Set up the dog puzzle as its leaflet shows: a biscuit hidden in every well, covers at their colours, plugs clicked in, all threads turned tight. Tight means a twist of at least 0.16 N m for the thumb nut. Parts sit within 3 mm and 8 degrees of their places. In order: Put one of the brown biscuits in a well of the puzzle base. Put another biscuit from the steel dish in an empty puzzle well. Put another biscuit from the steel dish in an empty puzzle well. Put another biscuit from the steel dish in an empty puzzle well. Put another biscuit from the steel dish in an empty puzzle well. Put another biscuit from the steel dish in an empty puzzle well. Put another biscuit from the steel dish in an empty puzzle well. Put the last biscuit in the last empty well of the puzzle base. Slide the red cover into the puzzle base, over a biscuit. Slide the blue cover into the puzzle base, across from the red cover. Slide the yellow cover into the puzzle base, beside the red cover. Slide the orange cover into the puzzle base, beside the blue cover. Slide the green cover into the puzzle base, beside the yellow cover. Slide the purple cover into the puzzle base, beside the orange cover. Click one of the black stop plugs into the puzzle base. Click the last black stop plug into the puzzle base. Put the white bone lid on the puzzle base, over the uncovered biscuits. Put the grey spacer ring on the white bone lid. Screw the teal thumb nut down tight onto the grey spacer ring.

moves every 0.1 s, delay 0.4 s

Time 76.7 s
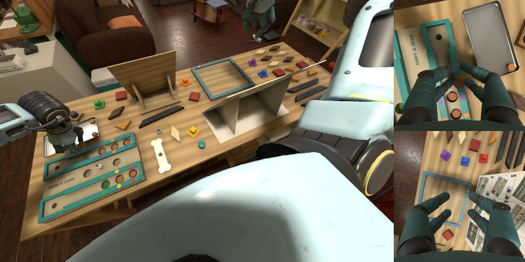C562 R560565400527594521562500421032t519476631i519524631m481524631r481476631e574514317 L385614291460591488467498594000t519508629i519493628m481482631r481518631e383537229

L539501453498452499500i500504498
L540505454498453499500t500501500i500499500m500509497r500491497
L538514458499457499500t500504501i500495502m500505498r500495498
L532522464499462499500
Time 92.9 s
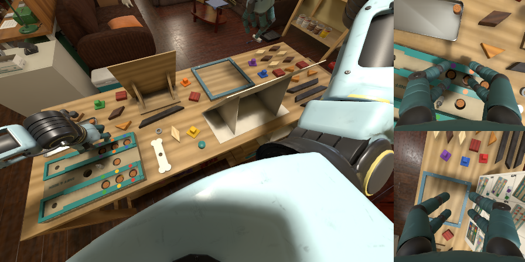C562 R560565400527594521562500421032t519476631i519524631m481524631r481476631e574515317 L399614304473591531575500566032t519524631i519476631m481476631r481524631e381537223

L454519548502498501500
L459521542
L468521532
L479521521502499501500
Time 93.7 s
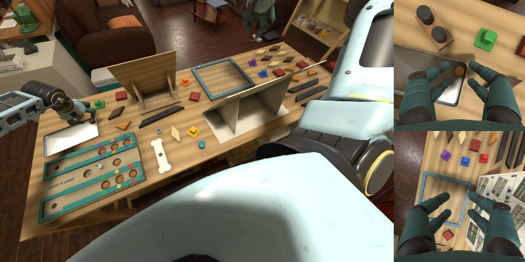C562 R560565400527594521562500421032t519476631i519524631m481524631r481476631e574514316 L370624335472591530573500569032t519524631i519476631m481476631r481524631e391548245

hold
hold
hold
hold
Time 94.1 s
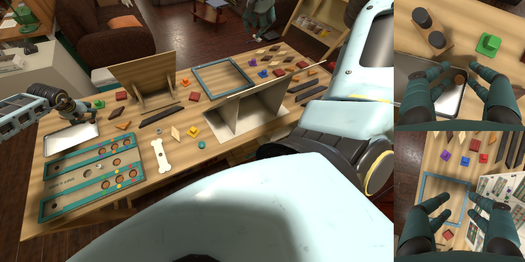C562 R560565400527594521562500421032t519476631i519524631m481524631r481476631e574514316 L368627336471591531572499569032t519524631i519476631m481476631r481524631e393550247

L499501497
L499503496
L499504496
L499505497
hold
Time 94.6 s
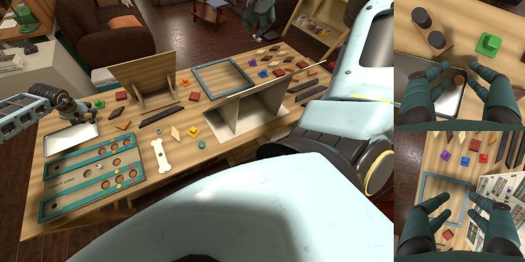C562 R560565400527594521562500421032t519476631i519524631m481524631r481476631e574514316 L368627336471591531572500569032t519524631i519476631m481476631r481524631e393550247

L500502498
L498500496
L496500494
L494500492
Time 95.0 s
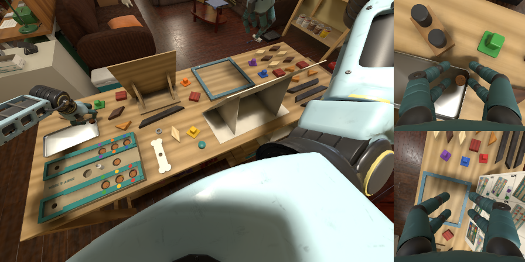C562 R560565400527594521562500421032t519476631i519524631m481524631r481476631e574514316 L368629336471591531572500569032t519524631i519476631m481476631r481524631e393551247

L493500492
L492499491
L493499492
L493499491
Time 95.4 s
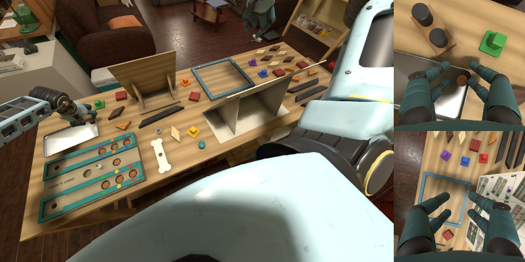C562 R560565400527594521562500421032t519476631i519524631m481524631r481476631e574514316 L367629335471591531572500569032t519524631i519476631m481476631r481524631e392551246

L493499491
L493499491
L493499492
L495498494
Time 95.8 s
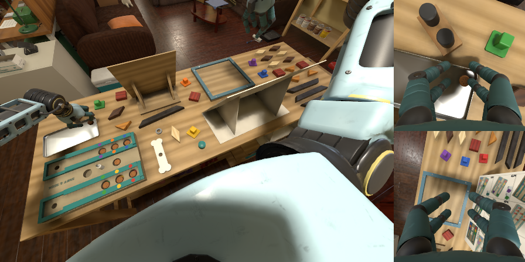C562 R560565400527594521562500421032t519476631i519524631m481524631r481476631e574514316 L364629332471591531572500569032t519524631i519476631m481476631r481524631e390551244

L498496497
L502494500
L505494503
L507495504
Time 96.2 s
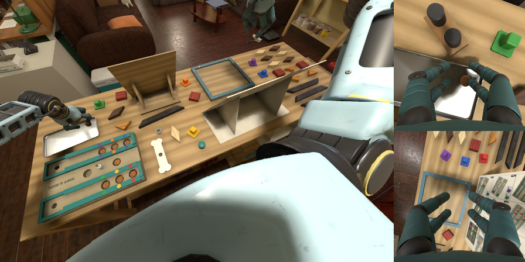C562 R560565400527594521562500421032t519476631i519524631m481524631r481476631e574514317 L362629330471591531572500569032t519524631i519476631m481476631r481524631e389550242

L507496505
hold
hold
hold
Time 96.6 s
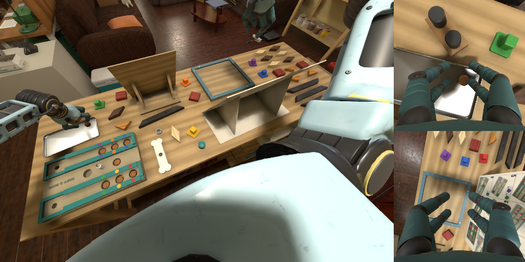C562 R560565400527594521562500421032t519476631i519524631m481524631r481476631e574514317 L363627331471591531572500569032t519524631i519476631m481476631r481524631e389550243

hold
hold
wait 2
L501506499
L502512499500501500500
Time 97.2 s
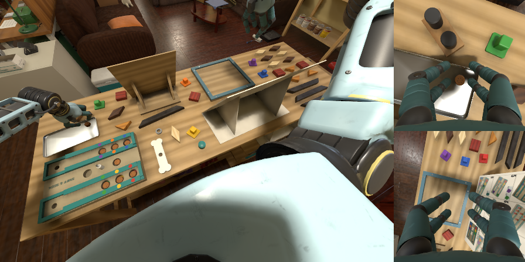C562 R560565400527594521562500421032t519476631i519524631m481524631r481476631e574514316 L364627332471591531572500569032t519524631i519476631m481476631r481524631e390550244

L502515499
L501512499
hold
L500503498
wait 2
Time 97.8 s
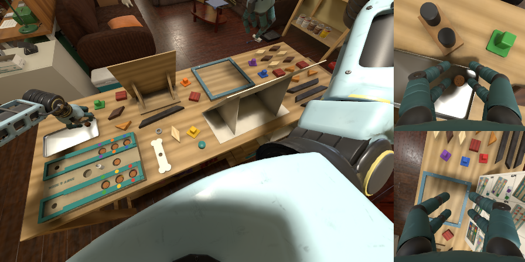C562 R560565400527594521562500421032t519476631i519524631m481524631r481476631e574514316 L365630332471591531573500568032t519524631i519476631m481476631r481524631e391552245

hold
hold
hold
L500502498t500488500i500512500m500512500r500488500
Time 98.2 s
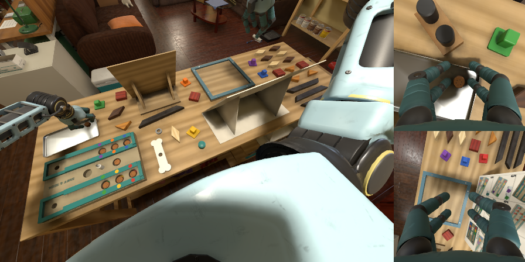C562 R560565400527594521562500421032t519476631i519524631m481524631r481476631e574514317 L365631333471591531573500568032t519524631i519476631m481476631r481524631e391552245

hold
Lt500498499i500503499m500503499r500497499
Lt500498498i500505497m500507497r500493497
Lt500496497i500509496m500511495r500488495
Lt500493498i500511496m500513496r500486496
Lr500487496
L500500498i500503499
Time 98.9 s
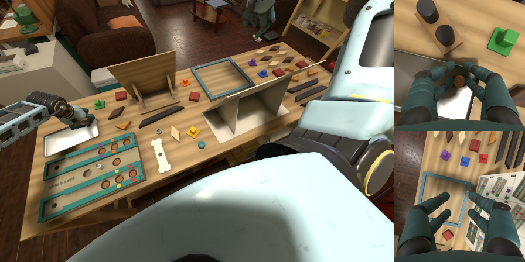C562 R560565400527594521562500421032t519476631i519524631m481524631r481476631e574514317 L364631333471591531573500568015t519516631i519484631m481482631r481519631e391552245

L500491496m500512496
L503481492500502500500e493485490
L510470477501506500500e483473473
L519466459501511500500e475469454
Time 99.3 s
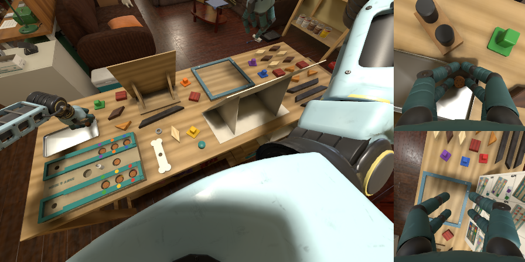C562 R560565400527594521562500421032t519476631i519524631m481524631r481476631e574514317 L365631333471591531573500568000t519510628i519494627m481483630r481518631e391552245

L527467442500516500500e472473437
L532473432500519500500
L535481428499521500500
L536488426499522499500
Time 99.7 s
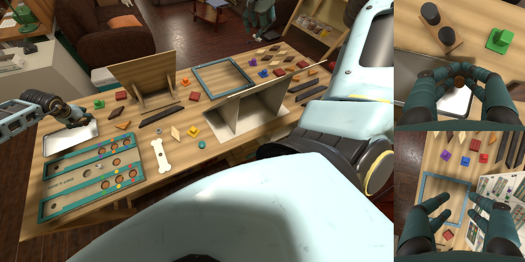C562 R560565400527594521562500421032t519476631i519524631m481524631r481476631e574514316 L367625328472590532576500565000t519509628i519494627m481483631r481518631e386544236

L537495426499523499500
L537501427499522499500
L534505433499519499500
L530508441499516499500
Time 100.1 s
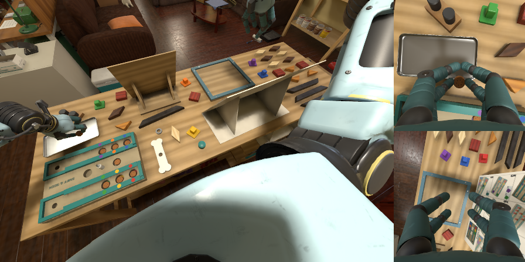C562 R560565400527594521562500421032t519476631i519524631m481524631r481476631e574515317 L377617307479590538588501548000t519509628i519494627m481483631r481518631e378541211

L522512456499511499500
L515514470499507499500
L508511484499504500500
hold
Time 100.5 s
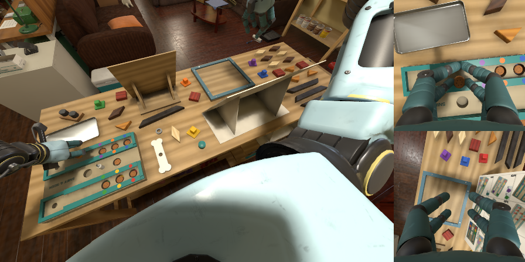C562 R560565400527594521562500421032t519476631i519524631m481524631r481476631e574515317 L389617284488590542597500526000t519509628i519494627m481483631r481518631e381547186

hold
hold
hold
hold
